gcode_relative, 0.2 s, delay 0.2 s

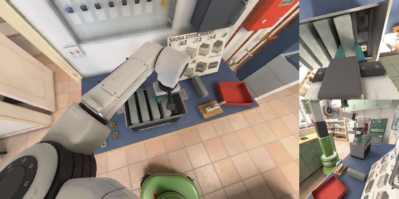R 705 139 210, 0 1 -100, 26 -97 -1, 34. Camera 502 197 649, 41 1 -91, 3 -100 0

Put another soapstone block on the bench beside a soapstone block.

G91 G1 X10.8 Y-15.7 Z35.1 A0.0 B0.0 C0.0 S21.7
